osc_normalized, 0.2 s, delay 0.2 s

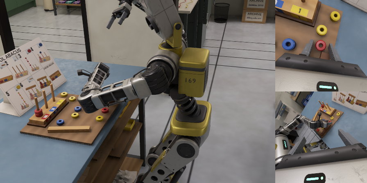R 408 -278 357, 20 79 -58, 77 -49 -40, 110. L 512 -16 35, 59 5 -80, 8 -100 0, 51. Base. Camera -242 1321 885, 28 -83 -48, -95 -30 -3

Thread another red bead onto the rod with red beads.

[0.000, 0.000, 0.000, 0.000, 0.000, 0.000, -1.00, 0.000, -0.001, -0.002, 0.000, 0.000, 0.000, 0.08, 0.000, 0.000, 0.000]
